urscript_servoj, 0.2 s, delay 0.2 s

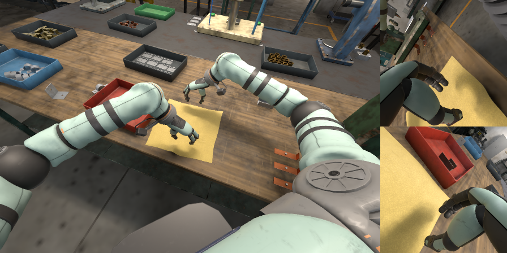R joints 44 61 -29 94 104 -76 -2, 540 -269 50, 0 1 -100, 63 78 1, 43, tips 12 11 105, 18 67 105, 4 68 105. L joints 77 14 -63 84 116 -81 -31, 379 -149 49, 9 -8 -99, 63 78 0, 43, tips 13 -12 104, 18 -68 105, 3 -68 106. Torso joints 239. Camera 133 -36 495, 52 -29 -81, -42 -91 5
servoj([0.7593, 1.0635, -0.4979, 1.6464, 1.8239, -1.3201, -0.0278]) # right
rq_move(118) # right
set_thumb([0.012, 0.011, 0.105]) # right
set_index([0.018, 0.067, 0.105]) # right
set_middle([0.004, 0.068, 0.105]) # right
servoj([1.3407, 0.2410, -1.0985, 1.4653, 2.0163, -1.4081, -0.5483]) # left
rq_move(117) # left
set_thumb([0.013, -0.012, 0.104]) # left
set_index([0.018, -0.068, 0.105]) # left
set_middle([0.003, -0.068, 0.106]) # left
set_torso([0.239])

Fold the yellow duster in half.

servoj([0.6963, 1.0192, -0.5139, 1.6519, 1.7167, -1.2398, -0.0376]) # right
rq_move(117) # right
set_thumb([0.013, 0.011, 0.105]) # right
set_middle([0.003, 0.067, 0.105]) # right
servoj([1.2664, 0.2434, -1.1191, 1.4502, 1.9825, -1.3962, -0.6323]) # left
rq_move(116) # left
set_thumb([0.012, -0.012, 0.104]) # left
set_index([0.018, -0.067, 0.105]) # left
set_middle([0.003, -0.067, 0.105]) # left
